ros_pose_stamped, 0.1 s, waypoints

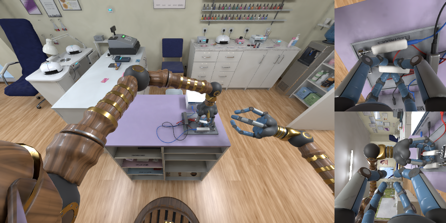R 588 -280 221, 29 96 3, -66 22 -72, 34, tips 0 -27 179, 27 0 179, 0 27 179, -27 0 179. L 690 -148 34, 0 0 -100, -69 73 0, 31, tips 0 28 178, 26 4 178, -6 -23 176, -23 -7 176. Base. Camera 116 10 703, 68 12 -72, 17 -98 0
right_pose: {position: {x: 0.5883, y: -0.2798, z: 0.2207}, orientation: {x: -0.602, y: 0.352, z: 0.169, w: 0.697}}
right_gripper: {position: 0.0339}
right_thumb: {thumb_x: 0.0000, thumb_y: -0.0268, thumb_z: 0.1786}
right_index: {index_x: 0.0274, index_y: -0.0001, index_z: 0.1787}
right_middle: {middle_x: 0.0001, middle_y: 0.0268, middle_z: 0.1790}
right_ring: {ring_x: -0.0272, ring_y: 0.0000, ring_z: 0.1790}
left_pose: {position: {x: 0.6897, y: -0.1483, z: 0.0341}, orientation: {x: -0.370, y: 0.929, z: 0.000, w: 0.000}}
left_gripper: {position: 0.0308}
left_thumb: {thumb_x: 0.0000, thumb_y: 0.0278, thumb_z: 0.1778}
left_index: {index_x: 0.0258, index_y: 0.0043, index_z: 0.1775}
left_middle: {middle_x: -0.0058, middle_y: -0.0227, middle_z: 0.1763}
left_ring: {ring_x: -0.0228, ring_y: -0.0068, ring_z: 0.1762}
base: {forward: 0.0000, left: 0.0000, turn_left: 0.000}

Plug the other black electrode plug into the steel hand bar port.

right_pose: {position: {x: 0.5881, y: -0.2807, z: 0.2201}, orientation: {x: -0.601, y: 0.354, z: 0.170, w: 0.696}}
right_index: {index_x: 0.0270, index_y: -0.0001, index_z: 0.1786}
right_middle: {middle_x: -0.0001, middle_y: 0.0274, middle_z: 0.1787}
right_ring: {ring_x: -0.0271, ring_y: 0.0000, ring_z: 0.1790}
left_pose: {position: {x: 0.6897, y: -0.1487, z: 0.0347}, orientation: {x: -0.375, y: 0.927, z: 0.000, w: 0.001}}
left_gripper: {position: 0.0565}
left_thumb: {thumb_x: 0.0000, thumb_y: 0.0391, thumb_z: 0.1788}
left_index: {index_x: 0.0386, index_y: 0.0006, index_z: 0.1785}
left_middle: {middle_x: -0.0011, middle_y: -0.0376, middle_z: 0.1783}
left_ring: {ring_x: -0.0392, ring_y: -0.0010, ring_z: 0.1783}
base: {forward: 0.0002, left: 0.0004, turn_left: 0.000}
